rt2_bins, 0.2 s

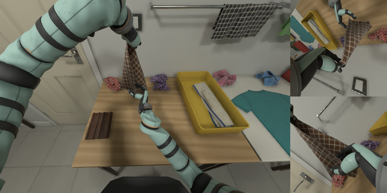R 534 62 195, 58 80 12, 81 -59 0, 29, tips 13 18 104, 18 59 106, 4 59 106. L 579 57 410, 94 20 -27, 5 70 71, 0, tips 13 -42 102, 19 -45 106, 4 -30 100. Base. Head 0 40. Camera 148 1 558, 67 0 -74, 0 -100 0

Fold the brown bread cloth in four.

0 128 128 128 128 128 128 193 128 128 128 128 127 128 128 127 128 128 128 128 128 128 128 255 128 128 128 128 128 128 128 128 128 128 128 128 128 128
